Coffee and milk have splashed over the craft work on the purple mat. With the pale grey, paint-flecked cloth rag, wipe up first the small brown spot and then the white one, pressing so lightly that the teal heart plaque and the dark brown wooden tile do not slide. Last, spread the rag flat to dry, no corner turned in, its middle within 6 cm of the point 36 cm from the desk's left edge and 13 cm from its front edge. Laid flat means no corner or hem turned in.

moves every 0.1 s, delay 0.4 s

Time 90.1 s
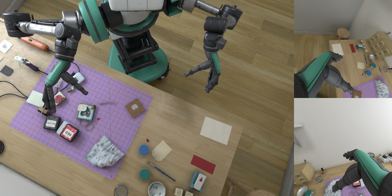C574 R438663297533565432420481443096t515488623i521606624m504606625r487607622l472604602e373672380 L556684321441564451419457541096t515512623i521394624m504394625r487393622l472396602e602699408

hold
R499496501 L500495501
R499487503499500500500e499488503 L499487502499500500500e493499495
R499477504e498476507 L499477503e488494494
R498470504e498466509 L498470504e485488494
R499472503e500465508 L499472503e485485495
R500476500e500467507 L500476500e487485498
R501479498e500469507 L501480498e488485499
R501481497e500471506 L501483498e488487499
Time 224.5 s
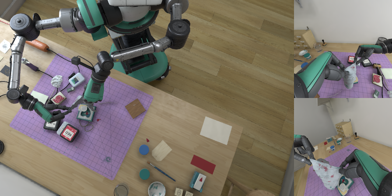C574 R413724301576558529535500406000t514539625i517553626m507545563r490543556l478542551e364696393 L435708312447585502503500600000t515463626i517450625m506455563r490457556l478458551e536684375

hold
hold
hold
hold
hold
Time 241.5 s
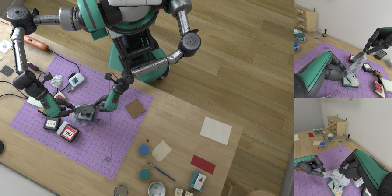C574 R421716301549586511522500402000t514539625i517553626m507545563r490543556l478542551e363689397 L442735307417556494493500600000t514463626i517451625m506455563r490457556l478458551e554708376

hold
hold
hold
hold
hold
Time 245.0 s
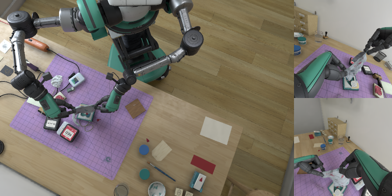C574 R424709298549586511522500402000t514539625i517553626m507545563r490543556l478542551e364691393 L445729305417556494493500600000t514463626i517451625m506455563r490457556l478458551e556702376

hold
hold
hold
hold
R499504499 L499504499
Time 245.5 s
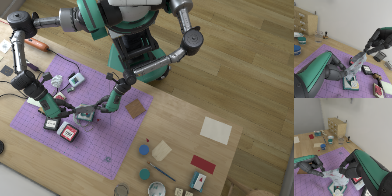C574 R424709298549586511522500402000t514539625i517553626m507545563r490543556l478542551e364691393 L445729305417556494493500600000t514463626i517451625m506455563r490457556l478458551e556702376

R498507498 L498508499
R499509498 L498510499
R500509500 L499509499
R500509501 L500508500
R500507500 L501507501
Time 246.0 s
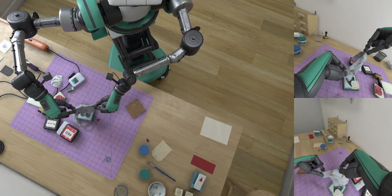C574 R423711298549586511522500402000t514539625i517553626m507545563r490543556l478542551e364690393 L445730305417556494493500600000t514463626i517451625m506455563r490457556l478458551e555703376

L501504501
hold
R500500501 L500500500
hold
hold
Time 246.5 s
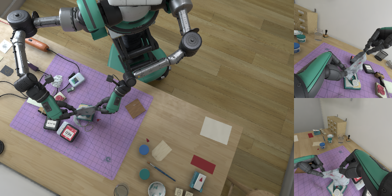C574 R423715298549586511522500402000t513539625i517553626m507545563r490543556l478542551e364690394 L445734305417556494493500600000t514463626i517451625m506455563r490457556l478458551e555706376

hold
hold
hold
hold
hold
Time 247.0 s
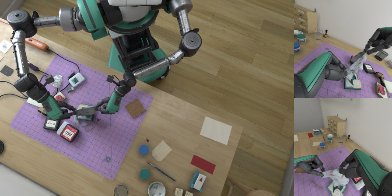C574 R423715298549586511522500402000t513539625i517553626m507545563r490543556l478542551e364690394 L445734305418556494493500600000t514463626i517451625m506455563r490457556l478458551e555706376

hold
hold
hold
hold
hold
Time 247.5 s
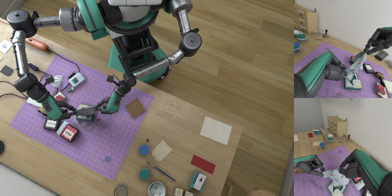C574 R423715298549586511522500402000t513539625i517553626m507545563r490543556l478542551e364690394 L445734305418556494493500600000t514463626i517451625m506455563r490457556l478458551e555706376

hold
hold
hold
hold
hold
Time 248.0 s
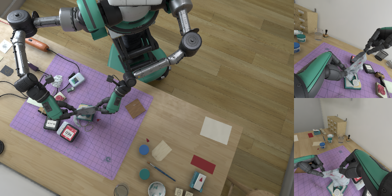C574 R423715298549586511522500402000t513539625i517553626m507545563r490543556l478542551e364690394 L445734305418556494493500600000t514463626i517451625m506455563r490457556l478458551e555706376

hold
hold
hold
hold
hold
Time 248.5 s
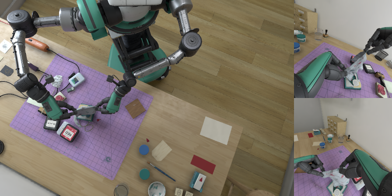C574 R423715298549586511522500402000t513539625i517553626m507545563r490543556l478542551e364690394 L445734305418556494493500600000t514463626i517451625m506455563r490457556l478458551e555706376

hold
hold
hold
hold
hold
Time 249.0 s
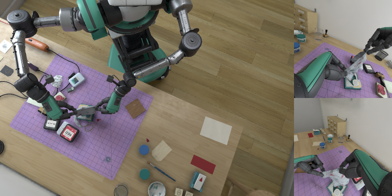C574 R423715298549586511522500402000t513539625i517553626m507545563r490543556l478542551e364690394 L445734305418556494493500600000t514463626i517451625m506455563r490457556l478458551e555706376

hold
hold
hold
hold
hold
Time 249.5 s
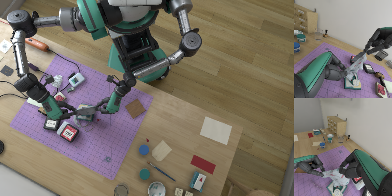C574 R423715298549586511522500402000t513539625i517553626m507545563r490543556l478542551e364690394 L445734305418556494493500600000t514463626i517451625m506455563r490457556l478458551e555706376

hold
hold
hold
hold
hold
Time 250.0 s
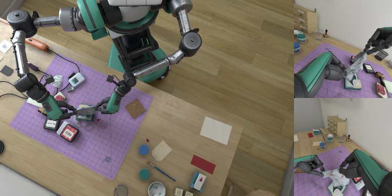C574 R423715298549586511522500402000t513539625i517553626m507545563r490543556l478542551e364690394 L445734305418556494493500600000t514463626i517451625m506455563r490457556l478458551e555706376

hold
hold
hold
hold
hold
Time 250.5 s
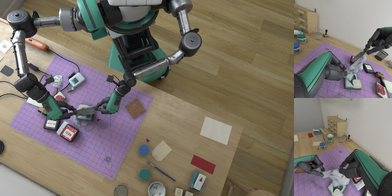C574 R423715298549586511522500402000t513539625i517553626m507545563r490543556l478542551e364690394 L445734305418556494493500600000t514463626i517451625m506455563r490457556l478458551e555706376

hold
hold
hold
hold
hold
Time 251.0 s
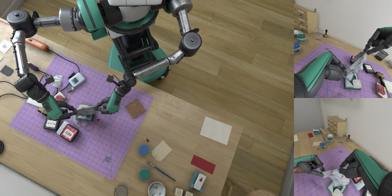C574 R423715298549586511522500402000t513539625i517553626m507545563r490543556l478542551e364690394 L445734305418556494493500600000t514463626i517451625m506455563r490457556l478458551e555706376

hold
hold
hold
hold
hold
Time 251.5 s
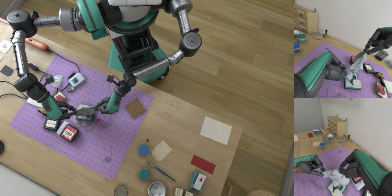C574 R423715298549586511522500402000t513540625i517553626m507545563r490543556l478542551e364690394 L445734305418556494493500600000t514463626i517451625m506455563r490457556l478458551e555706376

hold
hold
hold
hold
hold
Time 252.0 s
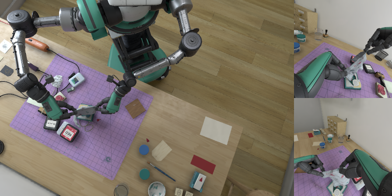C574 R423715298549586511522500402000t513540625i517553626m507545563r490543556l478542551e364690394 L445734305418556494493500600000t514463626i517451625m506455563r490457556l478458551e555706376

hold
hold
R504490501 L503490501
R508480501 L508481501e508485501
R513474502 L513474502e513480502
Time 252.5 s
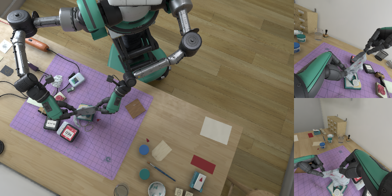C574 R423715298549586511522500402000t513540625i517553626m507545563r490543556l478542551e364690394 L445734305418556494493500600000t514463626i517451625m506455563r490457556l478458551e555706376

R518475504 L519475503
R532484508 L532484508
R545493512 L545492512e542494516
R554498515 L553499515e547495522
R555499515 L555500515e546494526
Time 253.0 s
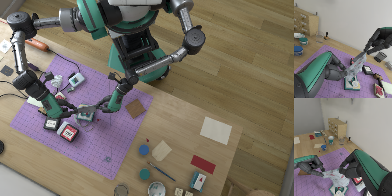C574 R428706299549586511522500402000t513540625i517553626m507545563r490543556l478542551e364690390 L449726306418556494492500600000t514463626i517451625m506455563r490457556l478458551e560700377

R554499515 L554500515e544494530
R554500515 L554500515e542493533
R554500515 L554500515e539491535
R552501514 L553502515e534492536
R543508511 L543509512e526497530
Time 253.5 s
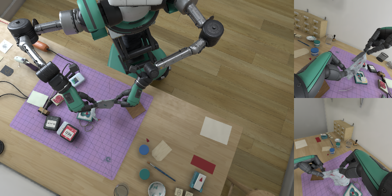C574 R454704306549587511522500402000t513540625i517553626m507545563r490543556l478542551e367692381 L475724312417556493492500600000t514463626i517451625m506455563r490457556l478458551e582697388

R532515508 L533517508e518502523
R523525505 L523525505e511508515
R517526502 L517526502e507509510
R511526500 L511527500e503510505
R506523497 L506523497e500510500
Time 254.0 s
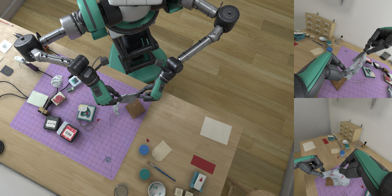C574 R477708312549587511522500402000t513540625i517553626m507545563r490543556l478542551e375696364 L498727319417556494492500600000t514463626i517451625m506455563r490457556l478458551e598696404

R504517494 L504517495e498506498
R503514492 L504513492e497503495
R504506488 L505506488e496497494
R505503486 L506503486e495495493
R506499485 L506499485e495493493
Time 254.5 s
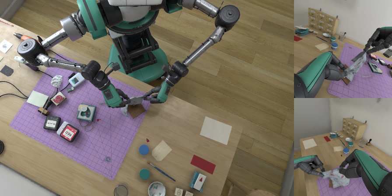C574 R483720311549586512522500402000t513540625i517553626m507545563r490543556l478542551e376699362 L504739318417556494493500600000t514463626i517451625m506455563r490457556l478458551e599700406

R506499486 L506500486
R507495488 L507496487
R507489490 L507490489
R508478493 L509479493
R510470497 L510470497
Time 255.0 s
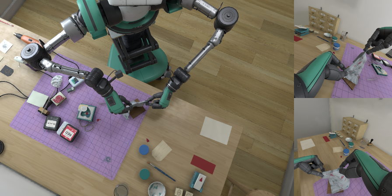C574 R486722305549586512522501402000t513540625i517553626m507545563r490543556l478542551e380701357 L507741311417556494493500600000t514463626i517451625m506455563r490457556l478458551e597698403

R514468502e517494484 L515467501
R519471506e519493483 L519472506
R527479513 L527480513
R532488519 L532488518
R528494518 L528493517
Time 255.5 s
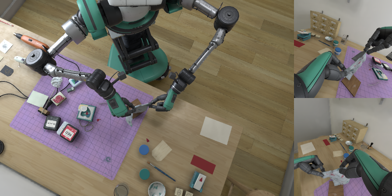C574 R491711301549586511522500402000t513540625i517553626m507545563r490543556l478542551e387701350 L512730308417556494493500600000t514463626i517451625m506455563r490457556l478458551e598697404

R519496512 L518496512500500500500e508499516
R508498505 L507498506
L502499501
L500500500
hold
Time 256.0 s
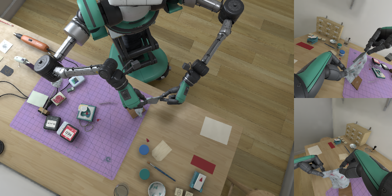C574 R504704309549587511522500402000t513540625i517553626m507545563r490543556l478542551e398699342 L525724315417556494492500600000t514463626i517451625m506455563r490457556l478458551e605698416

hold
hold
hold
R500500501
hold
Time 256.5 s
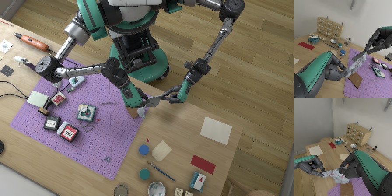C574 R504704309549587511522500402000t513540625i517553626m507545563r490543556l478542551e398699342 L525724316417556494492500600000t514463626i517451625m506455563r490457556l478458551e605697417

hold
hold
hold
hold
hold
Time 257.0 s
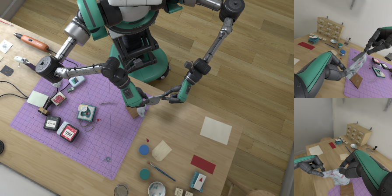C574 R504704309549587511522500402000t513540625i517553626m507545563r490543556l478542551e398699342 L525724316417556494492500600000t514463626i517451625m506455563r490457556l478458551e605697417

hold
hold
hold
hold
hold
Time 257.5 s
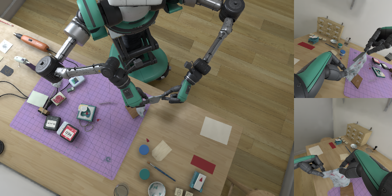C574 R504704309549587511522500402000t513540625i517553626m507545563r490543556l478542551e398699342 L525724316417556494492500600000t514463626i517451625m506455563r490457556l478458551e605697417

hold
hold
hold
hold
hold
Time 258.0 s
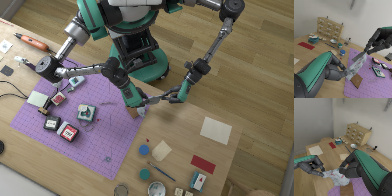C574 R504704309549587511522500402000t513540625i517553626m507545563r490543556l478542551e398699342 L525724316417556494492500600000t514463626i517451625m506455563r490457556l478458551e605697417

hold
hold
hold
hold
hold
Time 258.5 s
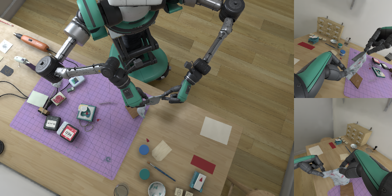C574 R504704309549587511522500402000t513540625i517553626m507545563r490543556l478542551e398699342 L525724316417556494492500600000t514463626i517451625m506455563r490457556l478458551e605697417

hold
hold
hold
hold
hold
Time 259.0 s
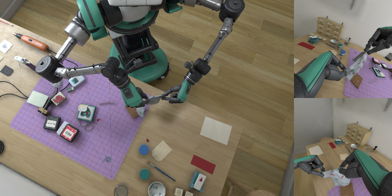C574 R504704309549587511522500402000t513540625i517553626m507545563r490543556l478542551e398699342 L525724316417556494492500600000t514463626i517451625m506455563r490457556l478458551e605697417

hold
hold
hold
R508502507500503499500 L512500504501499498500
R518506515500507497500 L526500507501498496500
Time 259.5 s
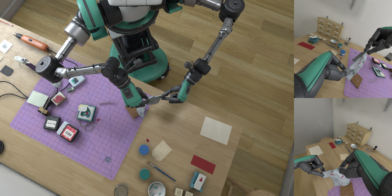C574 R504704309549587511522500402000t513540625i517553626m507545563r490543556l478542551e398699342 L525724316417556494492500600000t514463626i517451625m506455563r490457556l478458551e605697417

R529511525500511495500 L541498510501497495500
R536514530500514494500e531501486 L550497512501496494500
R540515533500516494500 L553494512501495493500
R540514534499516494500 L551492511501496492500
R540515534499516493500 L547491511501496492500
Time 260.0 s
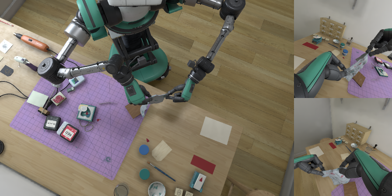C574 R511707314553585507513500401000t513540625i517553626m507545563r490543556l478542551e403700339 L535724318420560492490499599000t514463626i517451625m506455563r490457556l478458551e607697422

R540515533500515493500e561504490 L543490511501496492500
R537514531500514494500e560502495 L537490512501496493500e503492520
R532512528500513495500e555502500 L531491512501496494500
R523509520500510496500e541503502 L522494509501497495500
R515506513500506497500 L513497506
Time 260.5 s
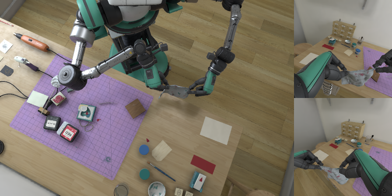C574 R531714330562578490486499401000t513539625i517553626m507545563r490543556l478542551e429702332 L560720324429569487482499598000t515463626i517451625m506455563r490457556l478458551e611696436

L505499503
L501498501500500499500
R499499500
hold
R500500501
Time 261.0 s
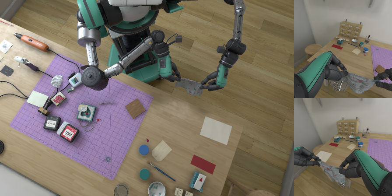C574 R542718339565574481471500404000t513539625i517553626m507545563r490543556l478542551e447703332 L571718328434574485477499597000t515463626i517451625m506455563r490457556l478458551e611694441

hold
hold
hold
hold
hold
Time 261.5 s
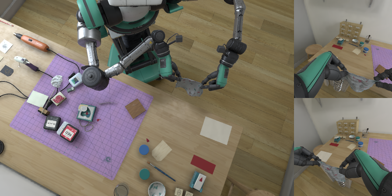C574 R542718339564574481472500404000t513539625i517553626m507545563r490543556l478542551e447703332 L571718328435575485477500597000t515463626i517451625m506455563r490457556l478458551e611694441

hold
hold
hold
hold
hold
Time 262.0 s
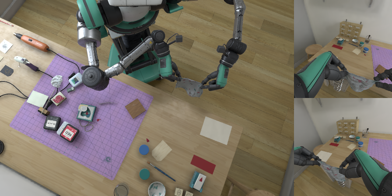C574 R542718339564574481472500404000t513539625i517553626m507545563r490543556l478542551e447703332 L571718328435575485477500597000t515463626i517451625m506455563r490457556l478458551e611694441

hold
hold
R500512499 L500512500
R500526499 L500526499
R500540499e494517501 L500541499
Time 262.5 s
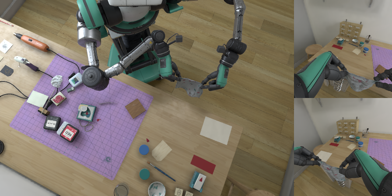C574 R542718339564574481472500404000t513539625i517553626m507545563r490543556l478542551e447703332 L571718328435575485477500597000t515463626i517451625m506455563r490457556l478458551e611694441

R499547499e493518502 L499547499
R498549497e492519503 L498549498500499500500
R497545495500501501500e492518503 L497544496
R495540493e492515503 L496540493500499499500
R494535490501502501500e490513502 L495535490501499498500
